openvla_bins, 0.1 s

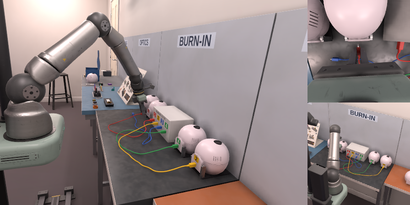R -66 60 1172, 17 92 36, 39 28 -88, 11. Base. Camera 425, 7 -96 -27

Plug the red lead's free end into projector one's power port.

128 129 129 126 131 128 0 128 128 128
